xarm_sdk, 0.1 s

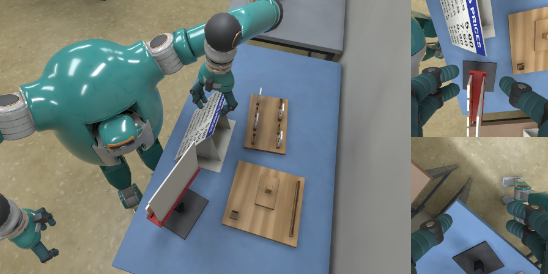R 344 -278 244, -1 1 -100, -100 4 2, 60, tips 0 -39 145, 12 38 147, -12 38 147. L 301 239 391, -4 -5 -100, 89 45 -6, 44, tips 0 31 145, 12 -30 147, -12 -30 146. Base. Camera 677 -16 959, -45 28 -85, 53 85 0
right.set_servo_cartesian([344.0, -278.0, 244.4, 179.1, 0.3, -92.3])
right.set_gripper_position(406)
right.move_thumb(0.0, -39.3, 145.1)
right.move_index(11.5, 38.1, 146.6)
right.move_middle(-11.5, 37.9, 146.7)
left.set_servo_cartesian([300.5, 238.8, 390.7, -176.4, 1.5, 117.2])
left.set_gripper_position(297)
left.move_thumb(0.0, 31.0, 144.9)
left.move_index(11.5, -30.4, 146.5)
left.move_middle(-11.5, -30.1, 146.2)
base.move(0.0, 0.0, 0.0)

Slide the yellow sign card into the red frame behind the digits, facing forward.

right.set_servo_cartesian([344.2, -278.3, 244.3, 179.1, 0.3, -92.3])
right.set_gripper_position(411)
right.move_thumb(0.0, -39.6, 145.1)
right.move_index(11.5, 38.4, 146.6)
right.move_middle(-11.5, 38.3, 146.8)
left.set_servo_cartesian([299.3, 241.6, 390.7, -176.3, 1.2, 117.2])
left.set_gripper_position(296)
left.move_thumb(0.0, 30.5, 144.7)
left.move_index(11.5, -30.5, 146.4)
left.move_middle(-11.5, -30.2, 146.1)
